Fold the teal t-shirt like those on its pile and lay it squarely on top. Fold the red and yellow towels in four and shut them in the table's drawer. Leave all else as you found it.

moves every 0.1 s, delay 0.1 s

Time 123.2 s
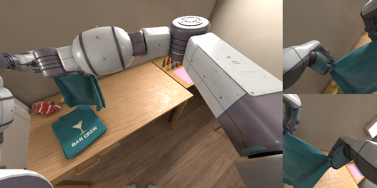C548 R428586373502594534503466594002t524542653i525566655m506563655e539533346 L375586375502594535497535406000t521455653i538438654m506439654e363620248 E500549

R474498506501488501500e496505499 L476498483500488501500
R474499506501487501500e495500499 L476499482500488501500t504469488
R473500505500487501500m501488494e495500500 L476500482500488500500
R473500505500488500500e494500500 L478499483499488500500
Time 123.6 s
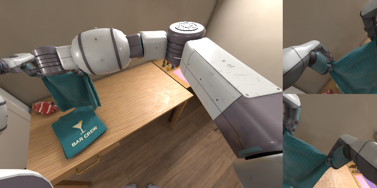C548 R417586375496594534487466593002t524542653i525566655m506563655e537537346 L365586368495594534513534407000t521455653i538438654m506439655e363621243 E500549

R473499505500488500500e493500499 L479499484499488500500
R475499506500488501500e495501499 L480499485500488501500i490518492
R476499505500488501500e495501499 L482500486500488501500
R477500504500489501500e494502499 L484500486499489501500
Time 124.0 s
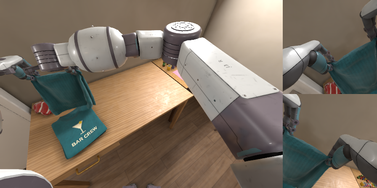C548 R405585378490594533469466589002t525542653i525566655m508562655e534537346 L355585360489594533531534411000t520455653i539438654m505438655e364623238 E500549

R477500504500490501500e493502499 L485500487499490501500
R478501504500491501500e493502499 L486500487500491500500t505469487
R479502503500491501500e493502499 L487501488500491500500
R480501503500491501500m499489494 L487501489499491500500
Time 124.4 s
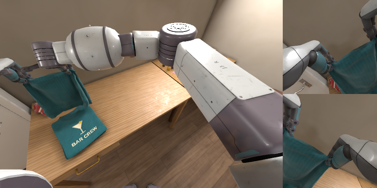C548 R396585379485594531458466584001t525542653i525566655m508562655e531537345 L349585355485594531541534416000t520455653i538439654m505438655e365624236 E500549

R481501504500491501500 L488501490499491501500
R482501504500492500500 L489502490500492501500
R483502503500492500500t500532487i504478490 L490502491500492500500
R483502502500492501500 L491501492500493500500
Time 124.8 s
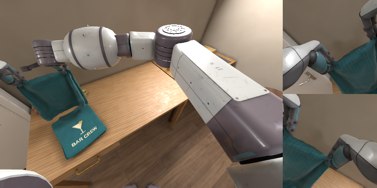C548 R387586380482594529447466578001t525542653i525566655m506561655e527538344 L343586350481594528553534422000t520455653i538439654m505438655e366625234 E500549

R484502503499493501500m501489494e493501498 L491501492500493500500
R485502503499494501500e492500497 L492502493499493500500
R486501503500494501500e492500497 L493502493499494501500
R487502502500494500500 L494502494500494501500
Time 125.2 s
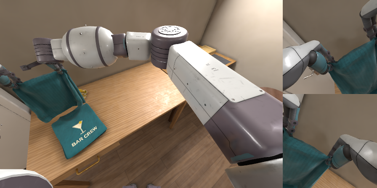C548 R381587381478594526440466572001t526543653i525566655m507561655e524539344 L340587347478594526560534428000t520455653i538439654m505438655e367626234 E500549

R488503502500494500500 L495502495500495500500
R489502502500495501500 L495501496500495500500
R490501502500496501500 L495501496500496500500
R494500501 L497501497500497500500
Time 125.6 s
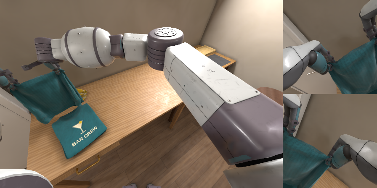C548 R376588382476594525435466567001t526543653i525566655m507561655e521540343 L338588345476594525565534432000t520455653i538439654m505438655e367627233 E500549

R498500500500499500500
R500500500
hold
hold
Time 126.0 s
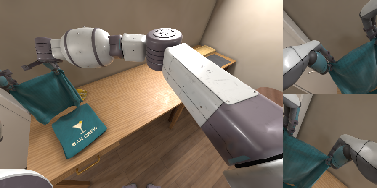C548 R374588382476594524434466566001t526543653i525566655m507561655e520540342 L337588345476594524567534434000t520455653i538439654m505438655e368627233 E500549

hold
hold
hold
hold
hold
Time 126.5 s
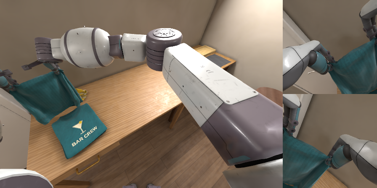C548 R374588382476594524434466566001t526543653i525566655m507561655e520540342 L337588345476594524567534434000t520455653i538439654m505438655e368627233 E500549

hold
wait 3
R496502505 L496502504
R492505509e491511498 L491505508
R489508511e489521496 L488508511
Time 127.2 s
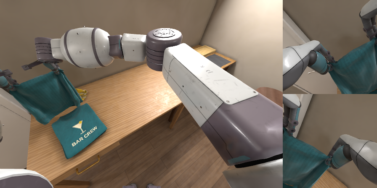C548 R374588383476594524434466566001t526543653i525566655m507561655e519540342 L336588345476594524567534434000t520455653i538439654m505438655e367627233 E500549

R490509512e489519496 L487509511
R491507512 L488507510
R492508510 L490508507
R495510507 L494509505
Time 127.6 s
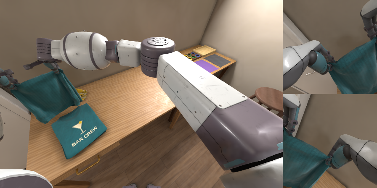C548 R370591386476594524433466566001t526543653i525566655m507561655e515546340 L332591349476594524567534433000t520455653i538439654m505438655e367626234 E500549

R497509504 L496510503
R501510499501500501500 L501510499
R506510495 L505510494501500501500
R512510490501500501500 L511510488
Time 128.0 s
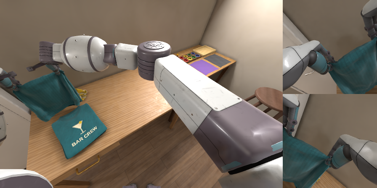C548 R368595389476594524434466566001t526542653i525566655m507561655e513549339 L330595351476594524567534434000t520455653i538439654m505438655e369628233 E500549

R516508485502500501500 L516509484501500502500
R518509483e522507506 L518509482
R518509482501500501500e521507506 L517509482501500501500
R516509484501500501500e519508504 L515509484501500501500
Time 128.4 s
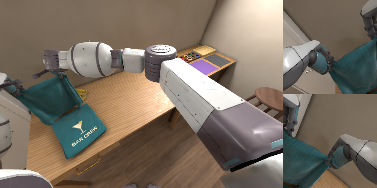C548 R374599384474593526434463565001t526543653i525566655m507561655e520553341 L335599345474593525566536434000t520455653i538439654m505438655e374633227 E500549

R514509486501500501500e518509503 L514509485501500501500
R513507487501500501500e516508502 L514508486501500501500
R514508487501500501500 L513507487501500501500
R512507487e514518500 L512506487501500501500
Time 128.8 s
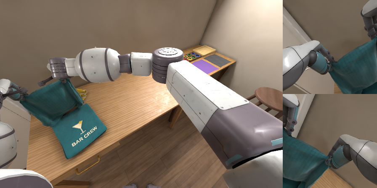C548 R380603378472592528435461565001t526543653i525566655m507561655e527557343 L342603339473592527565539435000t520455653i538439654m505438655e380637219 E500549

R512506489501500501500e513526498 L511506488501500501500
R510505490e512523498 L510506489
R510504491501500501500e511513499 L509504490501500501500
R508503492e509506500 L508503491
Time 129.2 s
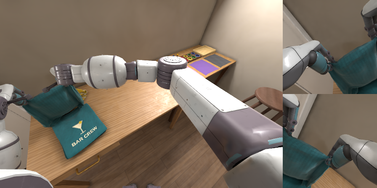C548 R384605373471591529435459564001t526543653i525566655m507561655e533565343 L346605334471591529565541436000t520455653i538439654m505438655e385640213 E500549

R507504493e507504500 L507504493
R504503496500500500500e504502500 L505502496
R502501499e502501500
hold
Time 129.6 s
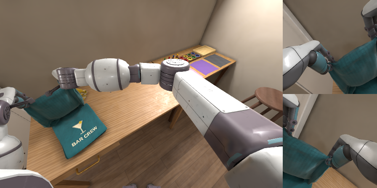C548 R387607370470591530436458564001t526543653i525566655m507561655e536568343 L349606332470591530564542436000t520455653i538439654m505438655e388641210 E500549

hold
hold
hold
hold
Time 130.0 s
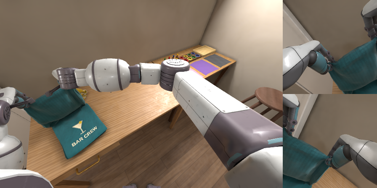C548 R387607370470591530436458564001t526543653i525566655m507561655e536568343 L349607332470591529564542436000t520455653i538439654m505438655e388641210 E500549

hold
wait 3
R504504497501500501500 L503504496501500501500
R507509494 L506509493501500502500
R511514490502500502500 L510513489502500502500
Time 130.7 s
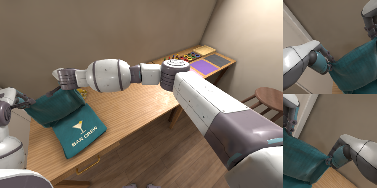C548 R388608369470590530436457564001t526543653i525566655m507561655e537568342 L350608331470590530564543436000t520455653i538439654m505438655e389641209 E500549

R511513489503500502500e512514498 L512514488502500502500
R513517487502500502500e514517497 L513517486502500502500
R514519487502500502500e515519496 L514519486502500503500
R515521485503500503500e516522494 L515521485503500503500
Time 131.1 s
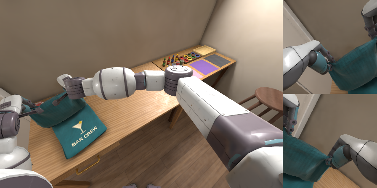C548 R393614364467589533437454562001t526543653i525566655m507561655e541574341 L354614326467589532563546437000t520454653i538439654m505438655e398644200 E500549

R515522484503500503500e516523493 L515522485503500503500
R516523485503500503500e516524492 L515523484503500502500
R515523485503501503500e516524491 L515523484503501502500
R514522486 L515522485503501503500e528493464
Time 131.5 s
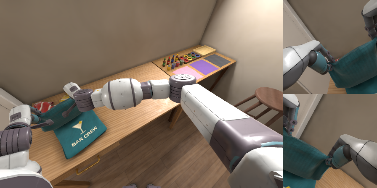C548 R399623358463586536439448560001t526543653i525566655m507561655e548584339 L360623320464586536561551439000t520454653i538439654m505438655e412646187 E500549

R513520486502500502500 L514520486502500503500e515488463
R513519488502500502500 L512520487502500502500e505484464
R512519488502500502500 L511519488502500501500e503484469
R510516491502500502500 L509516490502500501500e498484472
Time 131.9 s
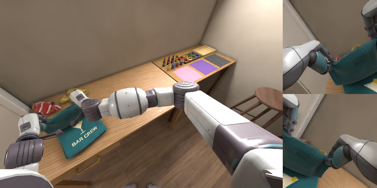C548 R404631353461583539441445559001t526543653i525566655m507561655e554592335 L366631315461583539559555441000t520454653i538439654m505438655e420642173 E500549

R507512493 L507511492e495486478
R504508496501500501500 L504508495500500501500e495491486
Le498496494
hold
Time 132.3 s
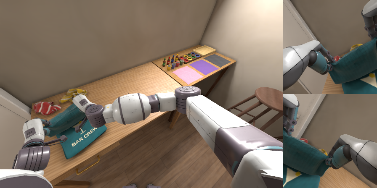C548 R407635350459582541442443558001t526543653i525566655m507561655e558597332 L368635312459582540558557442000t520454653i539439654m505438655e419637164 E500549

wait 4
L500500500
hold
hold
R504503498 L504503498501500501500e500496493
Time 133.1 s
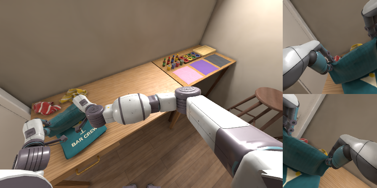C548 R407635350459582541442442558001t526543653i525566655m507561655e558598332 L368635312459582540558557442000t520454653i539439654m505438655e419637164 E500549

R508506496501500501500 L508506495e501493490
R512509494 L511509493501500501500e502491485
R513509493502500501500 L512509492502500501500e499488483
R513511492502500502500 L514511491502500502500e500487483
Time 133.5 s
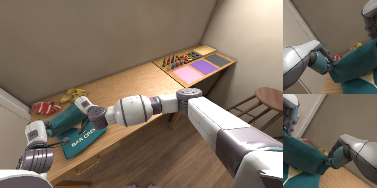C548 R410638349459581541443442557001t526543653i525566655m507561655e561600331 L371637310458581541558558443000t520454653i539439654m505438655e420635160 E500549

R515517490502500502500 L515515490501501502500e501486482
R516513491502500502500 L515514490502501502500e503486483
R516512489502500502500 L515514489502500502500e503486483
R516517488502500502500 L516516488502500502500e504485483
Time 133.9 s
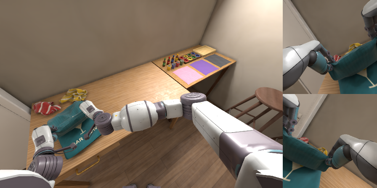C548 R415642345456579543444438555001t526543653i525566655m507561655e567605327 L377642306456579543556561444000t520454653i539439654m505438655e421629153 E500549

R515515487503500502500 L516516487502500502500e504487484
R515517486502501502500 L515518486502500501500e499485483
R515518485 L515518485501500501500e495484484
R515517487501500501500 L514516486501500501500e496486487
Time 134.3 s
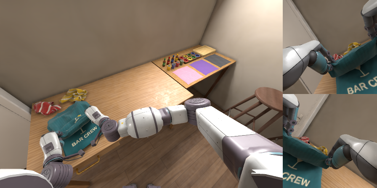C548 R422649340454576546446435554001t526543653i525566655m507561655e573610322 L383649302454576545554565446000t520454653i539439654m505438655e422624147 E500549

R514515488502500501500 L513516487501500501500e505490488
R513516487501500502500 L513516487e500489488
R512514488501500502500 L512514488501500501500e494489491
R511513489501500501500 L510513489e496491493
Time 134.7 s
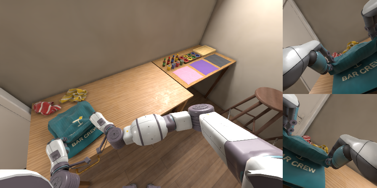C548 R427655335453575547447434553001t526543653i525566655m507562655e579615317 L388655297453575546553566447000t520454653i539438654m505438655e422619142 E500549

R509512490 L509513490501500501500e505494492
R508510492501500501500 L508510492e509496492
R507509493 L507509492e509497494
R505506495e505507492 L504506495e505497496
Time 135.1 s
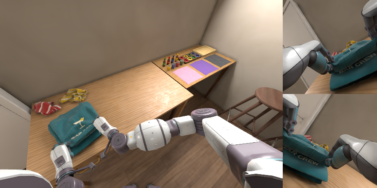C548 R431660331452573548448432552001t526543653i525566655m507562655e583619313 L393660292452573548552568448000t520454653i539438654m505438655e423617139 E500549

Re502504496 Le502498498
hold
R499499502
hold
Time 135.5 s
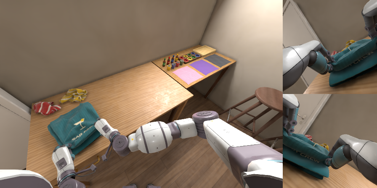C548 R432662329452573548448432552001t526543653i525566655m507562655e584620311 L394662291452573548552568448000t520454653i539438654m505438655e425616138 E500549

L500500499
hold
hold
hold
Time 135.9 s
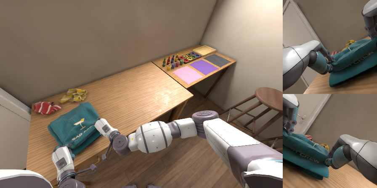C548 R432662329452573548448432552001t526543653i525566655m507562655e584620311 L394662291452573548552568448000t520454653i539438654m505438655e425616138 E500549

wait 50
R502502497501500500500 L502502497e495497499
R504504495501500501500 L504504495501500501500e491495498
R506506493501500501500 L505506493501500502500e490494497
R507507492501500501500 L507507492502501502500e491493497
R507507492502500502500 L507507491e496493495
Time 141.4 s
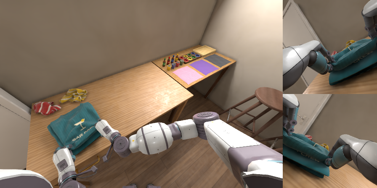C548 R433663328451572548449431551001t526543653i525566655m507562655e585621310 L395662290451573548551569449000t520454653i539438654m505438655e422615138 E500549

R507508491502500502500 L507508491501500501500e502495494
R506506493 L506506492501500501500
R505505494501501501500 L505506493501500501500
R503503497
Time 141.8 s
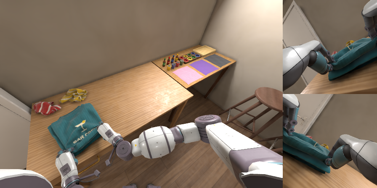C548 R436666325449570550450429549001t526543653i525566655m507562655e587623307 L398666286450570550550571450000t520454653i539438655m505438655e422613136 E500549

hold
hold
hold
hold
hold
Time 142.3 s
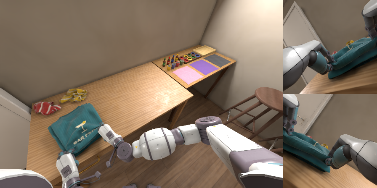C548 R437667324449569551451428549001t526543653i525566655m507562655e588624305 L398666285449570551549572451000t520454653i539438655m505438655e423613136 E500549

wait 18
R501500500 L501500499
R501500499499500499500t499526490i503482492m500494495 L501500499499500499500t504476490i490512494m501507495
R501499499498500498500t497508497i503499498m499509501 Lt503494497i492498499m500492499
R501499499498500498500t496491500i504515500m499520500 L501499499498500498500t502512501i493482500m500481500
R501499499498500498500t495486500i504514499m499525501 L501499498498500498500t503518501i498481500m501484500
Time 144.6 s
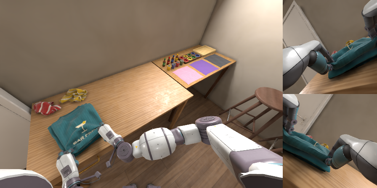C548 R437667324450571550450429550002t526543653i526568655m507564655e588624306 L399666285450571550550571450000t519453652i532433656m505435654e423612136 E500549

R502500499498500498500t496483501i503519500m500518499 L501499499498500498500t502519501i498479499m501482500
R501499499498500498500t498491500i501510500m500507499 L501499499498500498500t500510500i499488498
R501499499498500498500t500498500i500505500 L501499499497500498500t500502500i499497499m500494500
R501499499498500498500 L501499499498500498500i500502500m500499500
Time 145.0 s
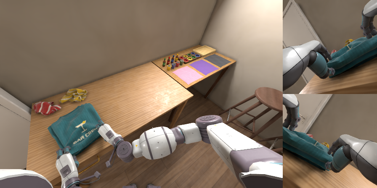C548 R438666323452573548448432552038t521529653i530587654m506588655e588623307 L399666285452573548552568448039t521472653i530411654m506414654e423612135 E500549

R501499499498500498500i500499500 L501499499498500498500i500503501
R501499500498500498500 L501500499498500498500t500495500i500499500
Lt500491499i500501500m500502500
Lt500489498i500503499m500503499
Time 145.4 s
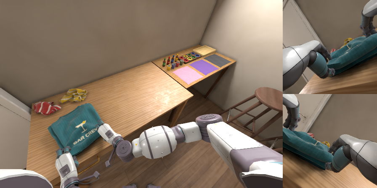C548 R438666323454576546446435554037t521529653i530586654m506587654e588622308 L400666284454576546554565446037t522470653i530413655m506413654e422611135 E500549

R500501499 Li500503499
Lt500498500i500501500m500502500
Lt500502501
L501499499t500504501i500498501m500500501
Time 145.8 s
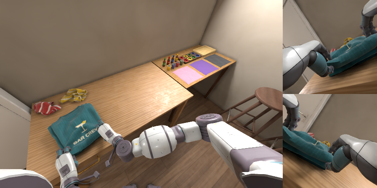C548 R438666323454576546446435554037t521529653i530586654m506587654e588622308 L400666284454577545554564446025t522461652i530415654m506416654e422611135 E500549

R502500498 L502499497i500499500
R505500495499500499500 L503500495499500499500
R507499493e505497501 L505500493m500501500
R507499493 L505499492
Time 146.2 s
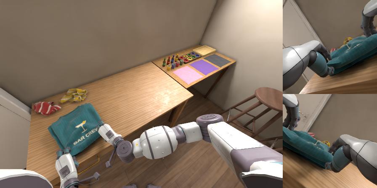C548 R440666321455577545445436555037t521529653i530586654m506587654e589622307 L401666283455577545555564445029t522464653i530413654m506416654e423610134 E500549

R507499494499500499500 L504499492499500499500
R508500494 L503500491t500506501i500501501m500498500
R508499496499500499500 L502500491499500499500m500497500
R508499497499500499500 L500499491499500499500
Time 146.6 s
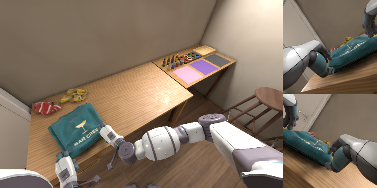C548 R443666319456578544445437555037t521529653i530586654m506587654e591621307 L402666279456578544555562445031t522467653i530414655m506416654e424607131 E500549

R509498501498500498500 L495498492499501499500
R511497505498500498500e509489506 L491498491498503499500e482482493
R515496511497500498500e514484509 L486497488498504498500e476475492
R520495517497500497500 L482496485498504498500e475469490
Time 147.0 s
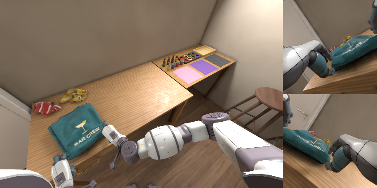C548 R446665319457580543444440556037t521529653i530586654m506587654e595619308 L401665276458579544555561443035t521470653i530414655m506414654e421602129 E500549

R524494521497500497500 L479496482498504498500e477466489
R525491522497500497500 L478495481498504499500e476463490
R523490523497501497500 L477493484497506498500e479463491
R520492524496502496500 L476494488496507497500e509473485
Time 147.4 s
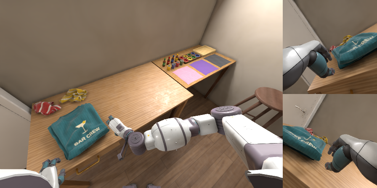C548 R457662328461583539441445559037t521529653i530586654m506587654e603610311 L392663268463582544553557437035t521470653i530414655m506414654e411588124 E500549

R515488529496503496500 L473490495496508497500e530488484
R513487532496503496500 L471489498495509497500e530496488
R511486534497503497500 L469487502495509498500e512498495
R508488534497502497500 L467488505496508498500e497498501
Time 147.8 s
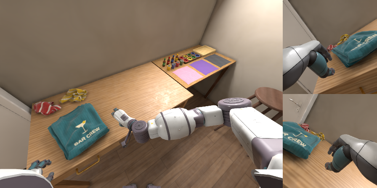C548 R463657340467587536441451564037t521529653i530586654m506587654e608600316 L381659266473587542547550427035t521470653i530414655m506414654e416580119 E500549

R505488534497502497500 L467488508497507498500e487499504
R504488534497503497500 L469488509497506498500e482499506
R504488531498502498500 L472489508497505498500e480499506
R503491525498502498500 L477492506497504498500e482498506
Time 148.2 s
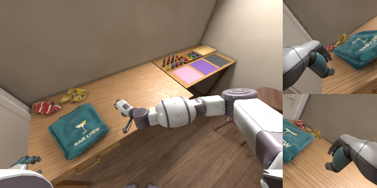C548 R465653352471589534441455568037t521529653i530586654m506587654e609590322 L370655269479589540541545421035t521470653i530414655m506414654e411579120 E500549

R503493516 L487494504499503499500e490499504
Le498501502
hold
L500500500
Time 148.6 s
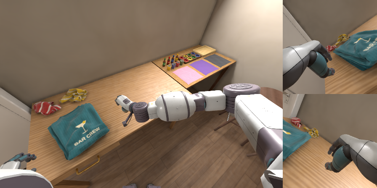C548 R466650359473591533442458569037t521529653i530586654m506587654e609585324 L364653270482591538538542418035t521470653i530414655m506414654e406578122 E500549

hold
hold
hold
L500501500
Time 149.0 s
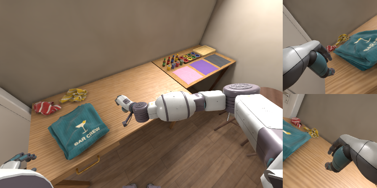C548 R466650359473591533442458569037t521529653i530586654m506587654e609585325 L364653271482591538538542418035t521470653i530414655m506414654e406578122 E500549

hold
hold
hold
R492499502499499499500 L498498506498499499500
R484498503498499498500 L496496513
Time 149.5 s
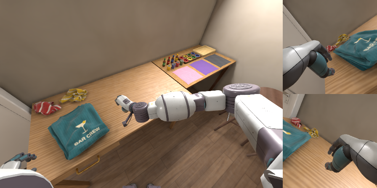C548 R466650359473591533442458569037t521529653i530586654m506587654e608585325 L364653271482591538538542418035t521470653i530414655m506414654e406579122 E500549

R477497505497499498500 L494495519497498498500
R475497506497499498500e475492517 L493496520496498498500
R472496506497498497500e471489519 L494495522496497498500e476512518
R471496505497498497500e468488518 L494495524496497498500e482521520
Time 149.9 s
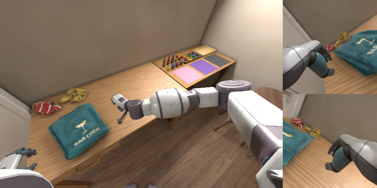C548 R459649360475592529440461570037t521529653i530586654m506587654e601583329 L362651277483593534541538417035t521470653i530414655m506414654e396579127 E500549

R469495505496498497500 L494495527496497498500e483528523
R467498505496498496500 L494496527495497498500e482529527
R464498506496498496500 L494497529495497497500e484533530
R462498505496498496500 L494498531495496497500e483534534
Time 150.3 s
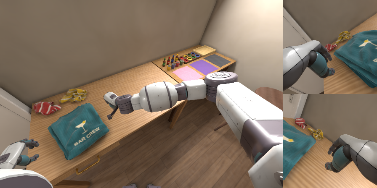C548 R446648362479595524436468570037t521529653i530586654m506587654e586578337 L359650287485595528546532417035t521470653i530414655m506414654e388589136 E500549

R462498505496498496500 L495498532494496497500e476528538
R462499504495497496500 L495499531494496497500e471519539
R462499504495497496500 L496500531494496497500
R461500503495497496500 L497502531495496497500
